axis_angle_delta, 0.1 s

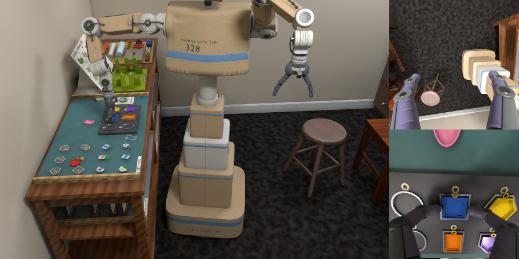R 151 -505 26, -1 0 -100, -99 -17 1, 44, tips 0 -31 130, 0 30 130. L 359 387 345, 0 0 -100, 0 -100 0, 126, tips 0 75 146, 0 -74 147. Base. Camera 1671 144 1070, -81 -11 -58, -12 99 -1

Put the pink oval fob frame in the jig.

right position: 0.0 -0.1 0.5; gripper: 4.5; thumb: 0.0 0.0 0.0; index: 0.0 0.0 0.0
left position: 0.0 0.0 0.0; rotation: -0.73 -0.68 0.02 0.1
base: 0.0 0.0 0.0
